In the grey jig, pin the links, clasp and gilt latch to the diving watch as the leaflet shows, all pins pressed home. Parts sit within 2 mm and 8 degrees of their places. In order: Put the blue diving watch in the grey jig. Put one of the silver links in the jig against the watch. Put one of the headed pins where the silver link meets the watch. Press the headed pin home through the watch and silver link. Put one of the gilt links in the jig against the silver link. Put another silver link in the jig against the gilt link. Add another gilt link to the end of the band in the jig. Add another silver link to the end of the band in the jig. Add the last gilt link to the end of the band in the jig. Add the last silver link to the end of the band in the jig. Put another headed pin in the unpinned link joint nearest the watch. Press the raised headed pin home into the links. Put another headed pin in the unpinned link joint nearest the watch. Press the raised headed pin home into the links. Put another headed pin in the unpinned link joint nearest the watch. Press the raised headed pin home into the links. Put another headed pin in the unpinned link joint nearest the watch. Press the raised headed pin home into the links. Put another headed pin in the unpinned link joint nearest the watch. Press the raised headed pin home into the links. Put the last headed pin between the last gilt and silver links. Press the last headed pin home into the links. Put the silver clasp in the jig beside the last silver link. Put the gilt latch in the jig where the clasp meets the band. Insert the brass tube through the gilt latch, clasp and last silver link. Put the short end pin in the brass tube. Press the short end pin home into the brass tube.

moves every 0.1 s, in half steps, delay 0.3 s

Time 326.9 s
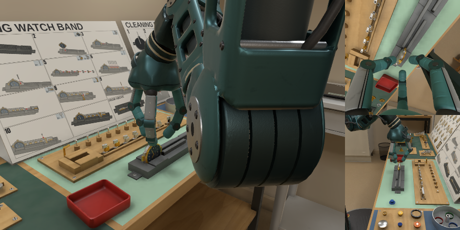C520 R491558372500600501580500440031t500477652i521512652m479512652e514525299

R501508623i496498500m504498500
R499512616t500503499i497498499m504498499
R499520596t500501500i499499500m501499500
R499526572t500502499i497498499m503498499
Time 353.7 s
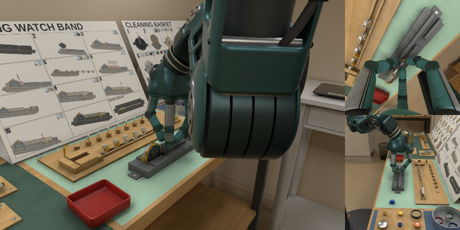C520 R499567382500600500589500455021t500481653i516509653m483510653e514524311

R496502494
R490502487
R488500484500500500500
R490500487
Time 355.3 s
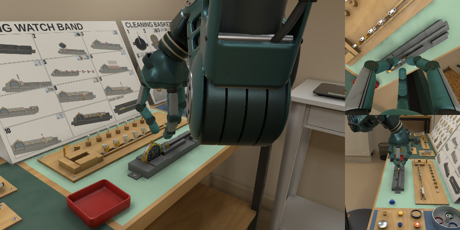C520 R495558381500600501598500478019t500483653i515509653m484509653e513523316

R458524571502542501500
R471528551502536501500
R485522524502522501500
R497512507
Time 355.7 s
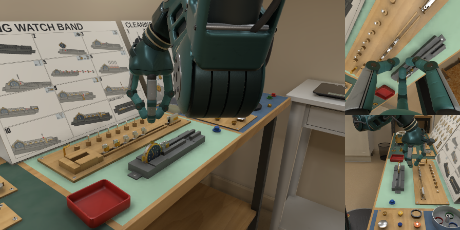C520 R487558396501600499589499455017t500484653i514508653m485508653e510520326

R500506500
hold
hold
hold
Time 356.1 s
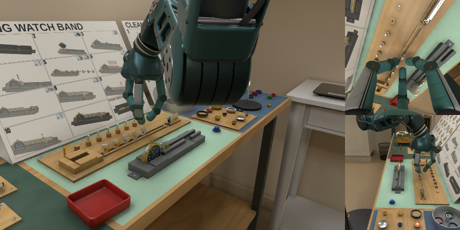C520 R483563403500600499580499440016t500484653i514508653m486508653e508519329

R500518500
R500534500
R501532498
R501518498
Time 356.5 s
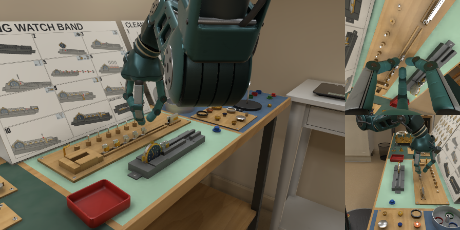C520 R482563403500600500580500440016t500484653i514508653m486508653e508519329

R500508500
hold
R500500500
Rt500503500i497498500m503498500
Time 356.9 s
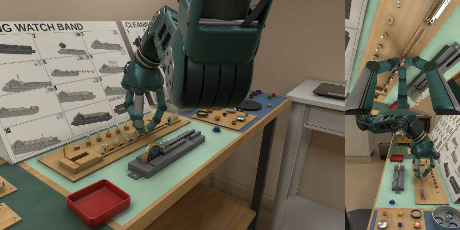C520 R483569403500600499580500440016t500484653i514508653m486508653e508519328

Rt500506500i495497500m505497500
hold
Rt500506500i495497500m505497500
Rt500501499i499499499m502499499
Rt500501498i498499498m502499498
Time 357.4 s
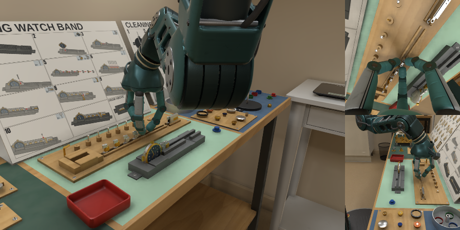C520 R483569403500600500580500440011t500486653i512507653m488507653e508519328

Rm502499498
Rt500502499i498499499
hold
hold
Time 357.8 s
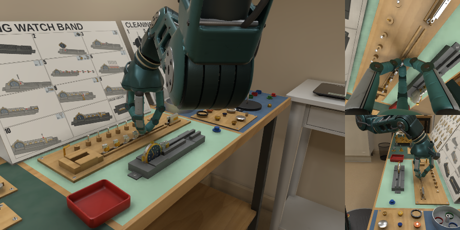C520 R483569403500600500580500440007t500488652i510506653m490506653e508519328

R500492500
R500482500
R500474500
R505470498
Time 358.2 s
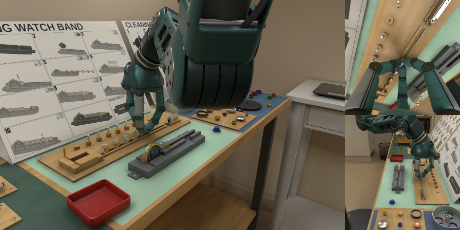C520 R483569403500600500580500440006t500489652i510506653m490506652e508519328

R533472490
R564478480
R587488471500500500500
R595496468
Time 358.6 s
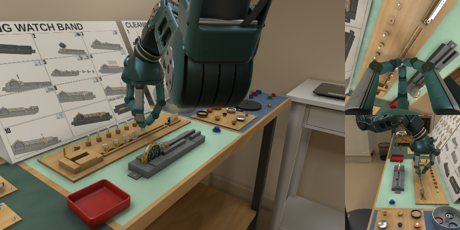C520 R484563402500600500580500440006t500489652i510506653m490506652e509519328

R585504472
R564508480
R533510489
R511508496
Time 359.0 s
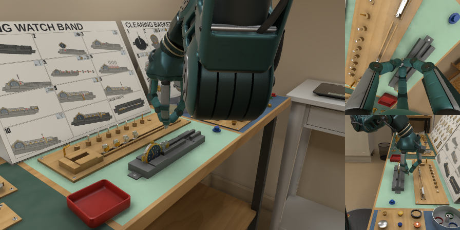C520 R499561397500600500580500440006t500489652i510506653m490506652e514521323

hold
hold
hold
R500510500500498500500
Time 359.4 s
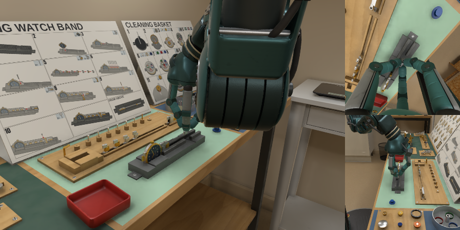C520 R508563394500600500580500440006t500489652i510506653m490506652e516522320

R500520500500494500500
R497518497
R491508491
R481502479
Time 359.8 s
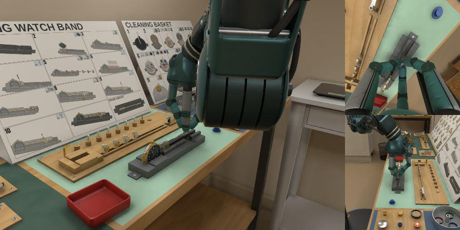C520 R508564394500600500581500441006t500489652i510506653m490506652e516522320

R475500467
R471500461
R473502462
R481502474
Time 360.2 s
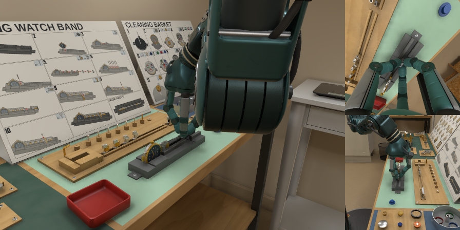C520 R505566391500600500582500442006t500489652i510506653m490506652e515523316

R490502489t500501500m501499500
R497502497i500499500m500499500
Rt500499500i501500500m499500500
R500500500i501501500
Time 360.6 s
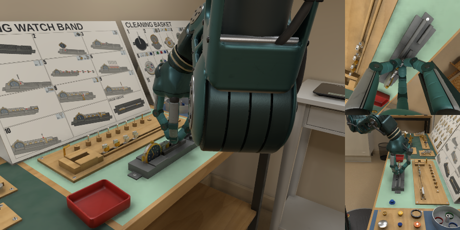C520 R501566385500600500582500442006t500489652i510506653m490506652e514524311

Rt500498500i502501500m498501500
Rt500497500i503502500m497501500
Rt500494500i505503500m495503500
hold
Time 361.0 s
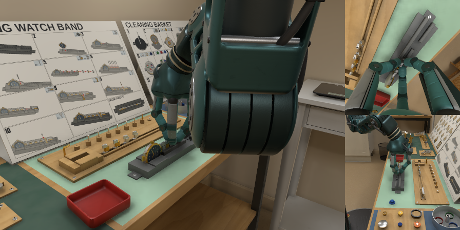C520 R501567385500600500582500442008t500487653i511506653m489506653e514524310

hold
hold
hold
hold
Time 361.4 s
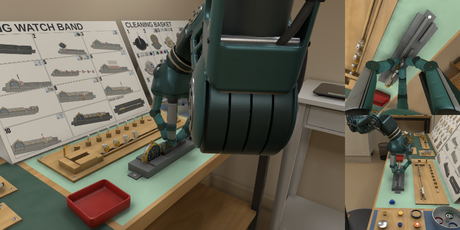C520 R500567385500600500582500442019t500482653i515509653m485509653e514524310

R499500502500478500500
R499502502500454500500
R498504504500444500500
R498502505500448500500
R496502500500468500500
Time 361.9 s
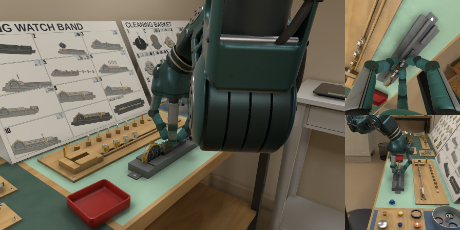C520 R500567385500600500588500452021t500481653i516509653m484509653e514524311

R495504496
R490504487
R488500482
R491500485
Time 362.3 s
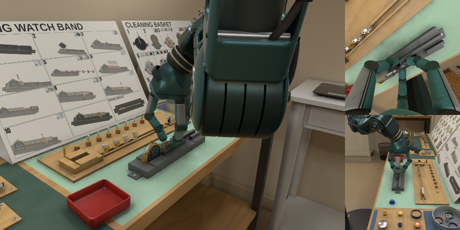C520 R500568385500600501598500480021t500481653i516509653m484509653e515523316

R494500493
hold
hold
hold
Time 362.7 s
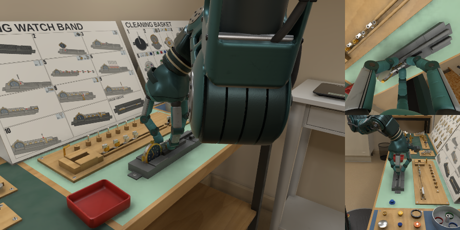C520 R498568382500600500598500479021t500481653i516509653m484509653e514524314

R500486500
R500470500
R500454500
R493450501500502500500t500503500i498499500m502499500
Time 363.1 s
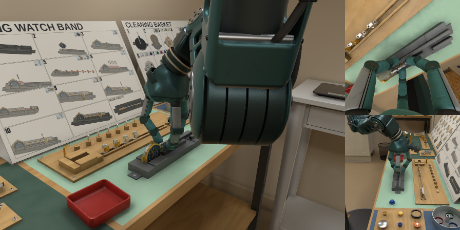C520 R498567382500600500598500479021t500481653i517510653m484509653e514524314

R461462505500514500500t500502499i498499499m502499499
R422482507498528499500t500502500i498499500m502499500
R398500508498538499500
R391512509500544500500
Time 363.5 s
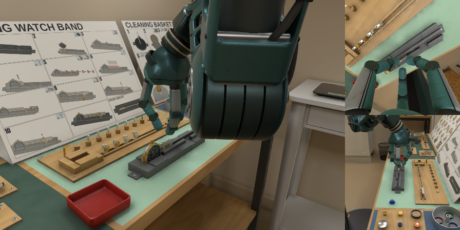C520 R494558383500600501597500475018t500483653i515509653m485509653e513523316

R410524506502542501500
R436530507504536502500
R468524503501522503500
R489512500
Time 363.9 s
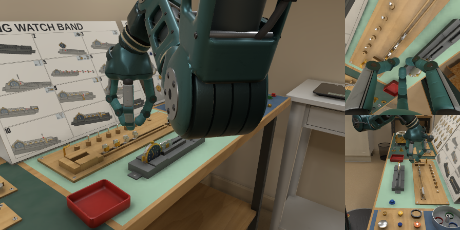C520 R473560384501600499586499448016t500484653i514508653m486508653e508523316

R500504500
hold
hold
hold
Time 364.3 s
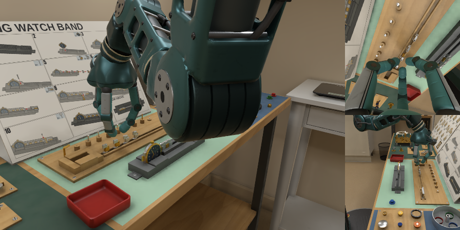C520 R469563385500600500580500440016t500484653i514508653m486508653e507523315

R500518500
R500534500
R501532498
R500520500
hold
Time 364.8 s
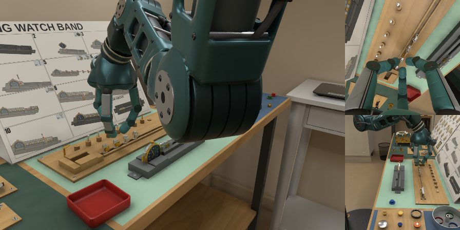C520 R469564385500600500580500440016t500484653i514508653m486508653e507523315

R500502500
hold
Rt500505500i495497500m505497500
hold
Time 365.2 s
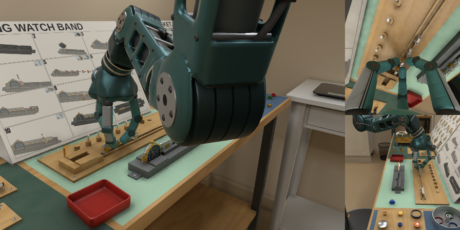C520 R469569385500600500580500440016t500484653i514508653m486508653e507523314

Rt500506500i495497500m505497500
Rt500506500i495497500m505497500
Rt500502499i497499499m502499499
Ri498499498m502499498
hold
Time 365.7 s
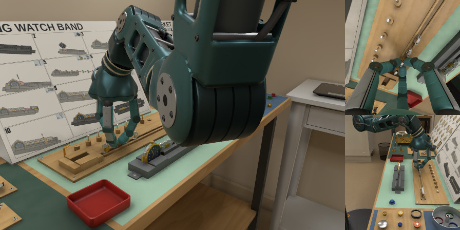C520 R469569385500600500580500440007t500488653i511506653m490506653e507523314

hold
hold
R500492500
R500484500
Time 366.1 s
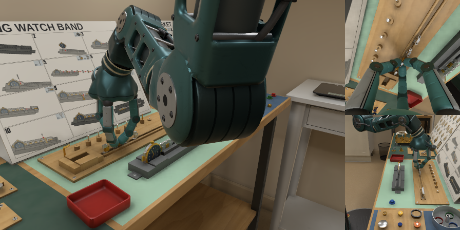C520 R469569385500600500580500440006t500488653i510506653m490506653e507523314

R500474500
R505468502
R535472509
R569480517
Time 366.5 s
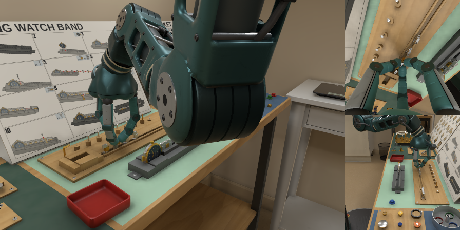C520 R469568385500600500580500440006t500488653i510506653m490506653e507523314

R593490521
R604494526
R606498527
R602502526
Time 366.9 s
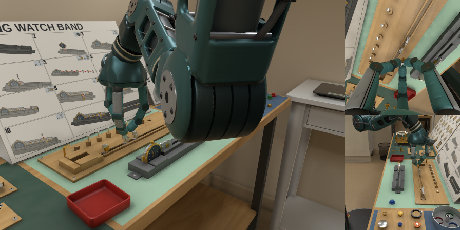C520 R476562387500600500580500440006t500488653i510506653m490506653e509523315

R589506522
R569508517
R537508510
R512506503
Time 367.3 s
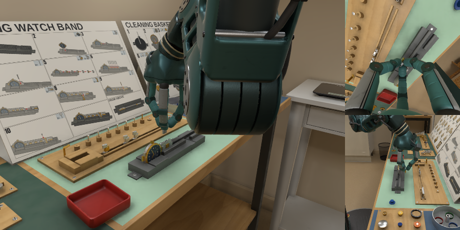C520 R499561392499600500580501440006t500488653i510506653m490506653e514523318

hold
R498502499501500498500
hold
hold
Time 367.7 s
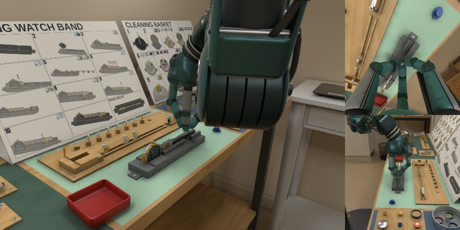C520 R508563395499600500580500440006t500488653i510506653m490506653e516522320

R502508501500498500500
R501518498500496500500
R495516496500496500500
R491508491
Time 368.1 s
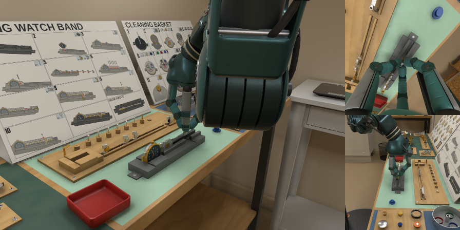C520 R508563394500600500580500440006t500488653i510506653m490506653e516522320

R486502483
R483500475
R480500471
R481500474
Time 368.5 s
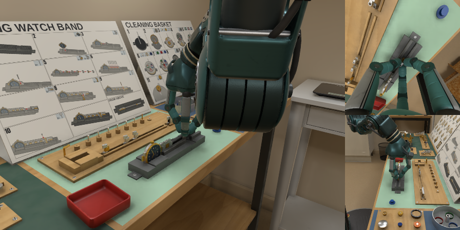C520 R507566394500600500582500442006t500488653i510506653m490506653e516522319

R485502480
R491504490t500501499i499499499m501499499
Ri499500500m501500500
R498500499t500499500i501500500m499500500
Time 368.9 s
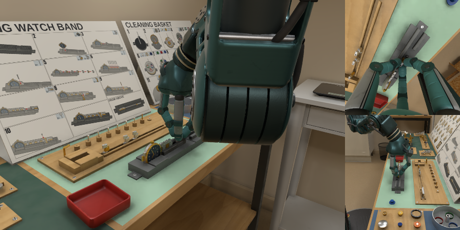C520 R503566388500600500582500442006t500488653i510506653m490506653e514524313

Rt500499500i501501500m499501500
Rt500498500i502501500m498501500
Rt500497500i503501500m497501500
Rt500494500i505503500m495503500
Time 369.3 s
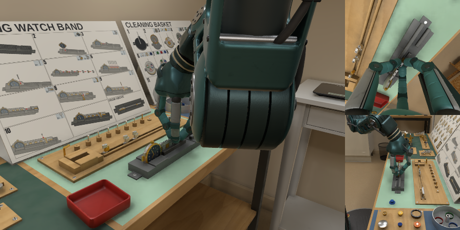C520 R502567387500600500582500442007t500488653i511506653m490506653e514524312

Rm495503500
hold
hold
hold
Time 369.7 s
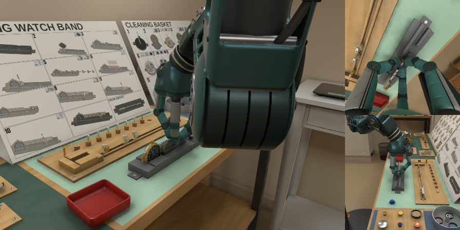C520 R502567387500600500582500442014t500484653i513508653m487507653e514524312

hold
R499500502500478500500
R498502504500454500500
R500504504500444500500
R498504505500448500500
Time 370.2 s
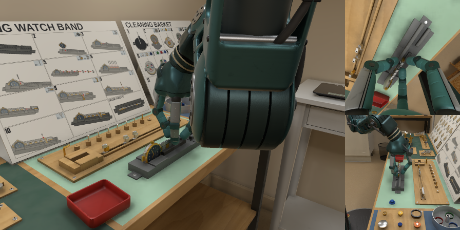C520 R502567387500600500582500442021t500481653i516509653m483510653e514524312

R497504501500468500500
R495502496
R491502485497498501500
R488500482
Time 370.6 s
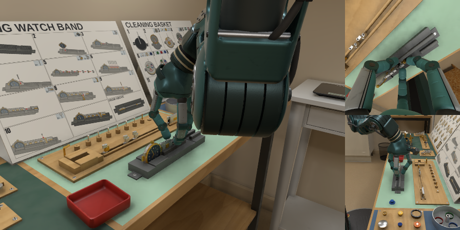C520 R502567388500600501597500475021t500481653i516509653m483510653e515523318

R490500487500500500500
R494500493
hold
hold
